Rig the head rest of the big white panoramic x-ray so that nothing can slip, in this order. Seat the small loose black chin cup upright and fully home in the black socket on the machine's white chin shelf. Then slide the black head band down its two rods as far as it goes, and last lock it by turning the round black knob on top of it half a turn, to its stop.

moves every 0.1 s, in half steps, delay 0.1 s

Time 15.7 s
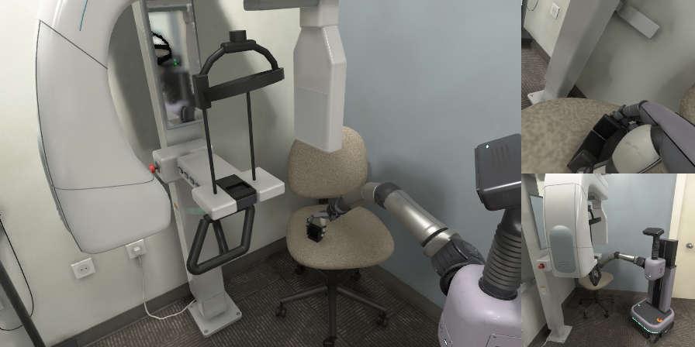C527 R549729548477596486428493569063t513503605i517578605m503578605r489578602e597647482

R499500498t500525498i500485501m500494500r500495500
R501504497t500508500i500495500m500498500r500498500
Rt500499500i500501500m500501500r500501500
Rt500498500i500502500m500502500r500502500
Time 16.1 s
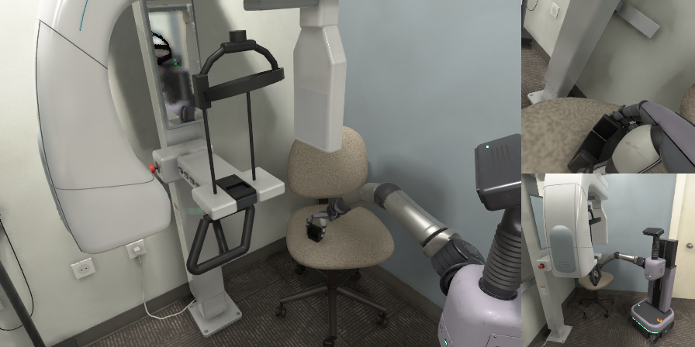C527 R549730548477596486428494569065t513501605i517578605m503579606r489579602e597648482

R500496500t500498500i500504500m500504500r500504500
R502490499t500497500i500504500m500505500r500505500
R505474502t500491499i500506500m500509500r500507500
R508458503503500497500i500506499
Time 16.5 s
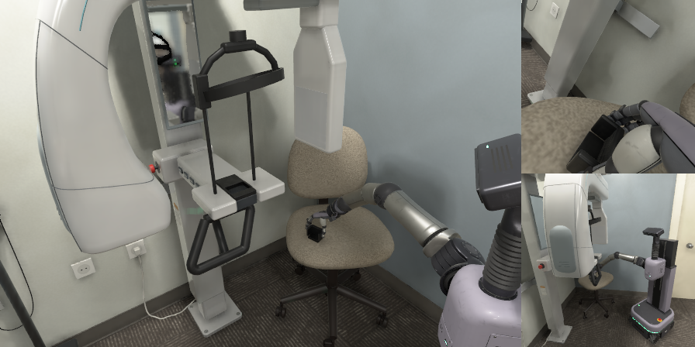C527 R549729548477596486428493569076t513496605i517584605m503585606r489585602e597647482

R504452498514500486500t500494499i500505499r500505500
R496458491525502472500
R486470482538502461500r500502500
R482480477547502451500e429448442
